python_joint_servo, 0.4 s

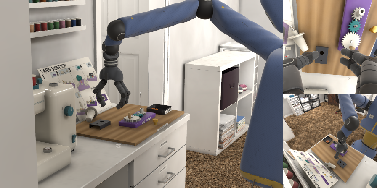R joints 121 1 -118 78 -70 36 -31, 830 138 891, -1 0 -100, -96 -28 1, 63, tips 0 -44 170, 15 42 171, -15 42 170. Torso joints 457. Camera -577 1586 1426, 63 -74 -23, -76 -65 0
arm.servo_j([2.104, 0.009, -2.060, 1.354, -1.217, 0.625, -0.534])
arm.gripper.move(0.063)
arm.move_thumb(0.000, -0.044, 0.170)
arm.move_index(0.015, 0.042, 0.171)
arm.move_middle(-0.015, 0.042, 0.170)
torso.move(0.457)

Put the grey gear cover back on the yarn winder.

arm.servo_j([2.032, -0.093, -2.077, 1.214, -1.212, 0.609, -0.496])
arm.gripper.move(0.062)
arm.move_thumb(0.000, -0.043, 0.169)
arm.move_index(0.015, 0.041, 0.170)
